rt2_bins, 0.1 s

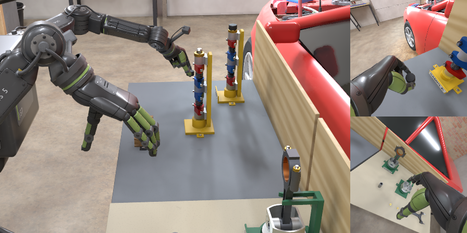R 398 -446 379, 0 0 -100, 100 0 0, 96, tips 15 -12 123, 21 106 124, 4 106 125, -13 107 122, -28 104 102. L 574 574 104, 47 -8 -88, -12 -99 3, 13, tips 15 -26 124, 15 -64 125, 6 -44 66, -10 -41 58, -21 -40 53. Base. Camera 486 -1194 816, 1 89 -46, 100 -2 -2

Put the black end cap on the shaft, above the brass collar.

0 128 128 128 128 128 128 0 128 128 128 128 128 128 128 128 128 128 128 128 128 128 128 126 114 141 127 128 122 254 128 128 128 128 128 128 128 128 128 128 128 128 128 128 128 128 128 128
